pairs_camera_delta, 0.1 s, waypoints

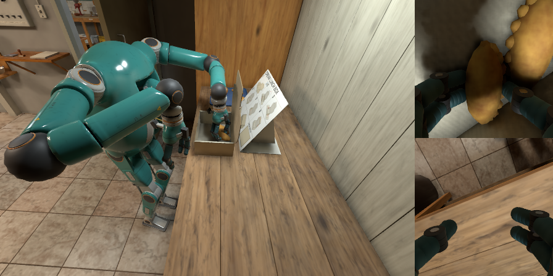R -101 66 625, -1 78 63, 39 -57 72, 58, tips 0 -38 145, 12 37 147, -12 37 147. L 73 -19 949, 11 77 63, 72 -49 49, 35, tips 0 27 145, 12 -26 146, -12 -25 146. Base. Camera 599, 2 -78 -62

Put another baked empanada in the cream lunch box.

R: position x=+1 y=+0 z=+1 rotation rx=+0.2 ry=-0.3 rz=-0.1 grip=+1 thumb thumb_x=+0 thumb_y=+1 thumb_z=+1 index index_x=+0 index_y=-1 index_z=+0 middle middle_x=+0 middle_y=+0 middle_z=+0 | L: position x=+1 y=+1 z=+2 rotation rx=+0.1 ry=+0.0 rz=-0.1 grip=-14 thumb thumb_x=+0 thumb_y=-6 thumb_z=-1 index index_x=+0 index_y=+3 index_z=+0 middle middle_x=+0 middle_y=+4 middle_z=-1 | base forward=+0 left=+0 turn_left=+0.0
